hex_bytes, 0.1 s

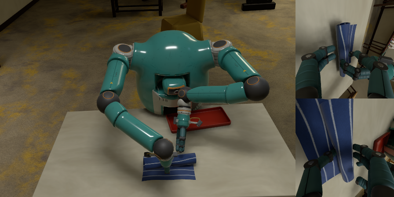R 29 885 829, 7 83 56, 2 -56 83, 37, tips 0 -28 146, 12 26 146, -12 27 147. L 89 855 864, -16 75 -64, -3 -66 -75, 46, tips 0 32 145, 12 -31 146, -12 -31 147. Base. Camera 1721, -3 56 83, 100 6 0

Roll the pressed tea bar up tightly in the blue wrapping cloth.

7FF81D80E72C7F7806D248008008008008008008008008007FC7EE83F7D280480AA1F800800800800800800800800800800800800
